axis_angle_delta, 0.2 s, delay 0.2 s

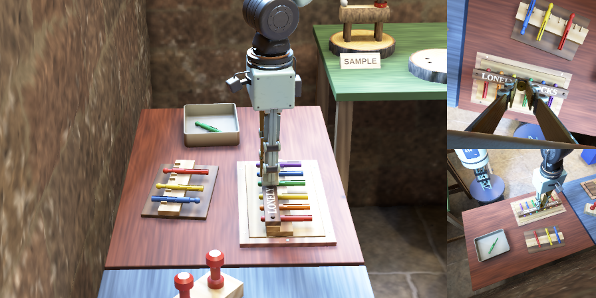R 875 341 79, 0 0 -100, 9 -100 0, 26. Camera 957 1704 837, 1 -89 -46, -100 0 -2

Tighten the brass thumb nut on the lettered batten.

rotation: 0.00 0.00 -1.00 37.9; gripper: 2.3
